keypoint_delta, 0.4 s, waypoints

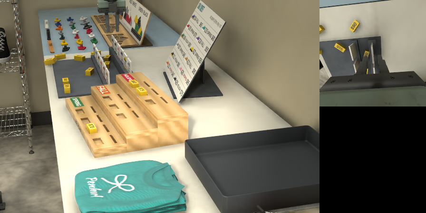R -207 477 2193, 0 100 0, 97 0 23, 27. Base. Camera 612, -1 35 94, 100 2 0

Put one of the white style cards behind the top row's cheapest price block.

R500539500500499500500499500 B500500500
